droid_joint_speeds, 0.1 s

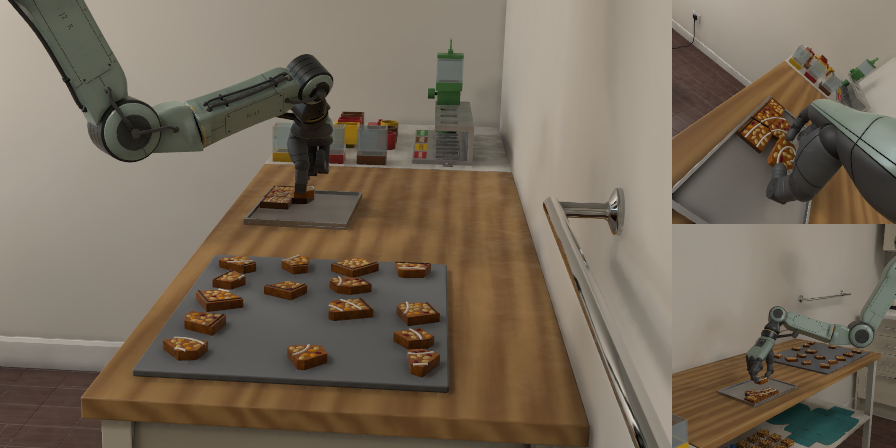R joints -21 20 86 30 -85 -54, 569 306 43, 1 -1 -100, 21 98 0, 28, tips 22 24 129, 22 89 131, 8 54 76, -14 52 68. Torso joints 685. Base. Camera 331 -1643 513, 15 95 -26, 99 -15 1

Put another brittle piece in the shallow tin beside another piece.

[-0.05, 0.07, -0.16, -0.02, 0.00, -0.06, 0.89, 0.000, 0.000, 0.000, 0.000, 0.000, 0.000, 0.000, 0.000, 0.000, 0.000, 0.000, 0.000, 0.000, 0.000, 0.000, 0.00]
